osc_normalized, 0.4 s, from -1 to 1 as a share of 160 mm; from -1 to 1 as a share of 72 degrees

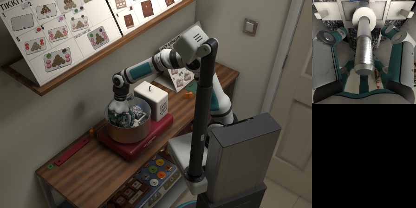R 369 397 1030, -14 21 -97, -92 34 21, 57, tips 0 -73 147, 70 -23 147, 12 11 150, 12 -17 93, -12 -7 149. Base. Camera -832 675 2286, 68 -28 -68, -37 -93 0

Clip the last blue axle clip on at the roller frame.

[0.026, 0.018, -0.001, 0.000, 0.000, -0.051, 0.46, 0.000, 0.000, 0.000, 0.000, 0.000, 0.000, 0.000, 0.000, 0.000, 0.000, 0.000, 0.000, 0.000, 0.000, 0.000, 0.000, 0.000, 0.000]
